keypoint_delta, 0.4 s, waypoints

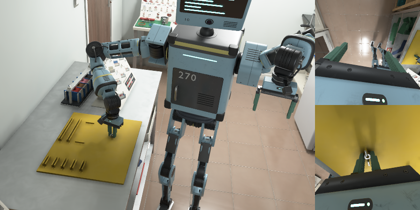R -169 1107 1411, 0 100 0, -91 0 42, 18. L 463 624 988, 0 100 0, -94 0 33, 110. Base. Camera 1130, 4 54 84, 100 -7 0

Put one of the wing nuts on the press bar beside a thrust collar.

R498488502483500508515500493 L500500500 B500500500
